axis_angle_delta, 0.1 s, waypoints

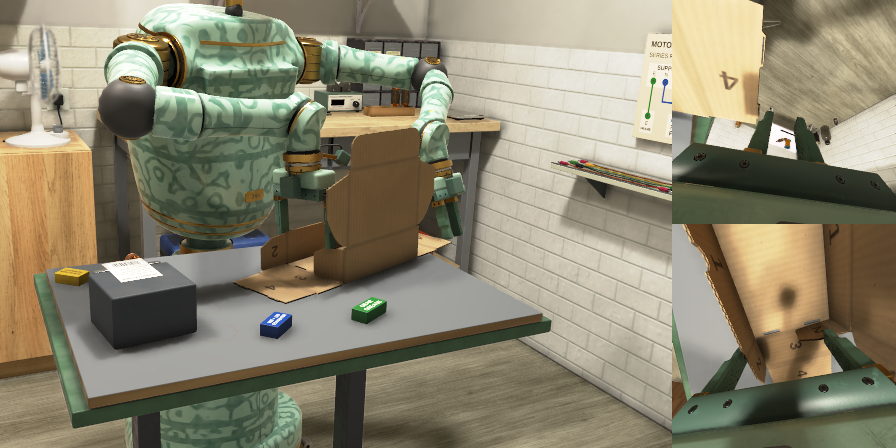R 455 -185 80, 10 0 -100, 99 -8 10, 105. L 545 200 27, 38 -3 -93, 7 100 0, 30. Base. Camera 1217 -1135 453, -57 78 -27, 80 60 4

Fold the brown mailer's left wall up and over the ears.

right position: -0.1 -0.1 -1.3; rotation: 0.00 1.00 -0.05 3.0; gripper: 10.4
left position: 0.2 -0.6 0.0; rotation: 0.16 0.99 0.05 0.1
base: 0.0 0.0 0.0
